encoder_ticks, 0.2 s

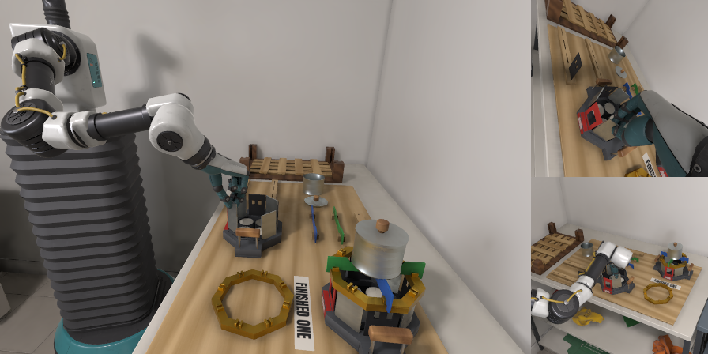R joints 20 55 76 78 -67 -44, 494 -535 117, 11 0 -99, 87 48 9, 0, tips 15 42 124, 23 54 125, 7 53 126, -10 43 56, -22 42 51. Torso joints 423. Base. Camera 454 -1105 391, 20 92 -35, 98 -20 1
2279,2675,2911,2931,1280,1547,0,15,42,124,23,54,125,7,53,126,-10,43,56,-22,42,51,423,0,0,2048

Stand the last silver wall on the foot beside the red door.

2275,2673,2912,2929,1284,1547,0,16,62,115,21,46,122,5,42,120,-11,42,56,-22,42,51,423,0,0,2048
